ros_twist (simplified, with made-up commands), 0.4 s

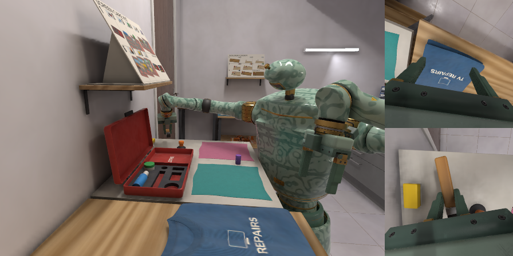R 480 -581 82, -15 -28 -95, -94 33 5, 23. L 451 324 167, 20 2 -98, 38 92 9, 96. Base. Camera 969 608 427, -47 -85 -24, -87 49 1

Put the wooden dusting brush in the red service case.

right_twist: {linear: {x: -0.115, y: 0.171, z: 0.024}, angular: {x: 0.39, y: 0.12, z: 1.24}}
right_gripper: {position: 0.014}
left_twist: {linear: {x: 0.000, y: 0.000, z: 0.000}, angular: {x: 0.00, y: 0.00, z: 0.00}}
left_gripper: {position: 0.096}
cmd_vel: {linear: {x: 0.000, y: 0.000}, angular: {z: 0.000}}
